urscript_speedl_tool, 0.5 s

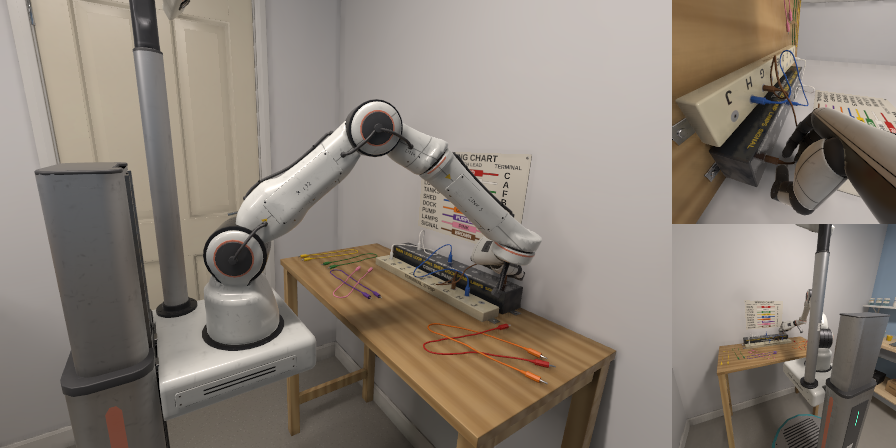R 517 367 907, 73 55 41, -48 -1 88, 5, tips 24 48 155, 25 86 156, 9 62 105, -14 57 93, -31 55 85. Base. Camera 472, 0 24 97, 100 -1 0

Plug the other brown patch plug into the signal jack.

speedl(in_tool([0.005, 0.043, -0.094, 0.00, 0.03, 0.19]), a=5)
rq_move(241)
set_thumb([0.000, -0.004, 0.000])
set_index([0.000, 0.003, 0.000])
set_middle([0.000, 0.000, 0.000])
set_ring([0.000, 0.000, 0.000])
set_little([0.000, 0.000, 0.000])
set_base([0.000, 0.000, 0.000])
